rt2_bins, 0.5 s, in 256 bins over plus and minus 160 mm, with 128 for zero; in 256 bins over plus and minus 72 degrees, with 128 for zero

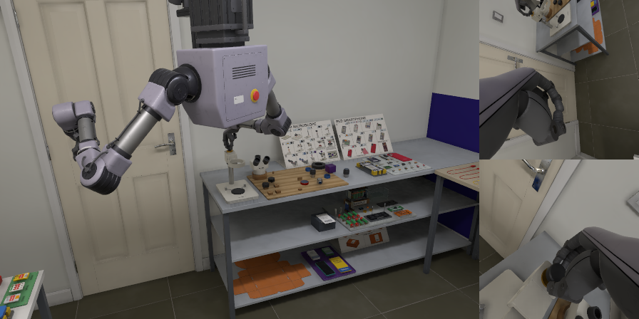R 477 -527 1037, -1 1 -100, 94 -35 -1, 29, tips 15 25 124, 22 68 125, 5 68 125, -12 42 57, -27 38 52. L 459 350 1212, 34 25 -90, -10 97 23, 0, tips 15 -40 108, 21 -51 109, 5 -44 68, -12 -41 61, -27 -38 55. Base. Camera -845 940 1639, 61 -72 -33, -77 -63 -5

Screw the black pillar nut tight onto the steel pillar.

0 128 127 128 127 128 27 219 128 134 126 128 125 127 128 126 127 128 128 128 128 129 127 128 128 128 128 128 128 255 128 128 128 128 128 128 128 128 128 128 128 128 128 128 128 128 128 128
